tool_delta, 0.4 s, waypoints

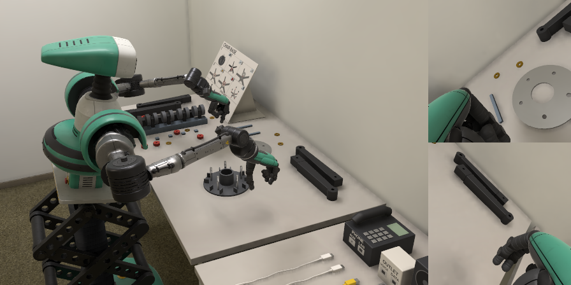R 119 797 1258, 0 100 0, 84 0 54, 49, tips 15 14 125, 24 79 125, 6 78 125, -10 40 66, -21 39 59. L 5 832 1793, 1 100 0, -94 1 -35, 0, tips 21 -44 80, 18 -48 124, 6 -43 74, -10 -40 66, -23 -39 60. Base. Camera 954, -1 46 89, 100 3 0

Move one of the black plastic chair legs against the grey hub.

R547642524498501512501t500501500i500501500m501501501r500500500l501500499 L378586474500500511500t500500500i500500500m500500501r500500500l500500500 B500500500
